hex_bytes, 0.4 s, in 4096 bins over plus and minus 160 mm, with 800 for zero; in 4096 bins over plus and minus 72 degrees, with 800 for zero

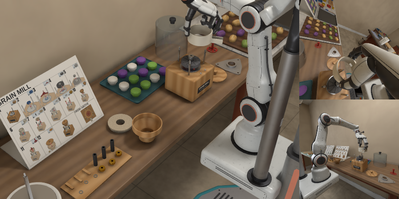R 241 969 1684, -1 100 2, 96 0 28, 102, tips 21 3 177, 34 126 178, 9 126 178, -14 61 79, -31 59 72. Base. Camera 1275, 1 63 78, 100 -1 0

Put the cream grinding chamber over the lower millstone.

76F7057FE7F67FA9CD5CF800800800800800800800800800800800800800800800800800800
